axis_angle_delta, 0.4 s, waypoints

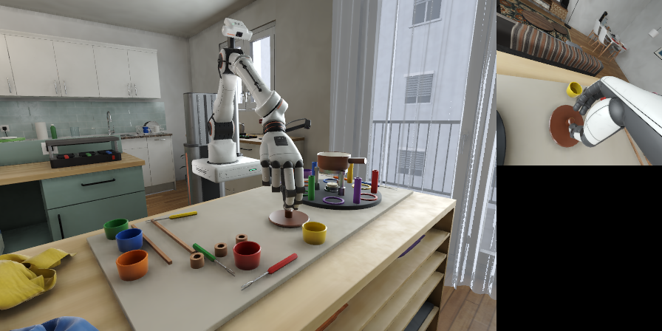R 740 -165 76, 0 0 -100, 87 -49 0, 33, tips 22 40 175, 33 94 177, 9 95 177, -14 57 92, -30 56 83. Base. Camera 1232 -634 315, -81 55 -20, 57 82 -3

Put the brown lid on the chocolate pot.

position: 0.1 0.0 0.0; rotation: -0.80 -0.57 -0.19 0.2; gripper: 4.3; thumb: -0.1 -0.6 0.2; index: 0.1 0.4 0.0; middle: 0.0 0.5 0.1; ring: 0.0 0.0 0.1; little: 0.0 0.0 0.2
